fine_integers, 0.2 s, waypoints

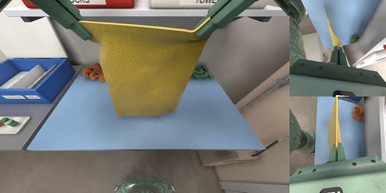R 417 -110 1172, 22 53 -82, 90 21 38, 3. L 415 112 1172, 22 -53 -82, 90 -21 37, 3. Base. Head 0 50. Camera 206 0 1229, 64 0 -77, 0 -100 0
41668,-10957,117157,-16730,-23292,-8821,301,41457,11160,117172,20682,14836,-1839,296,0,0,0,-6,8727

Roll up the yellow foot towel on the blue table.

41767,-11204,117144,-16804,-23382,-8732,0,41457,11272,117174,20709,14834,-1848,0,-2,1,0,-6,8719
